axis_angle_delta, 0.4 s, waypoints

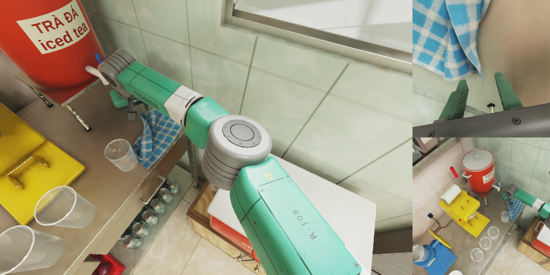R 682 -326 836, 29 -18 -94, 54 84 1, 44. Base. Camera 237 -61 1325, 29 -48 -83, -85 -52 0

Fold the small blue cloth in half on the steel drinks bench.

position: 0.2 -0.3 -1.4; rotation: -0.60 -0.37 0.71 1.4
base: 0.0 0.0 0.0
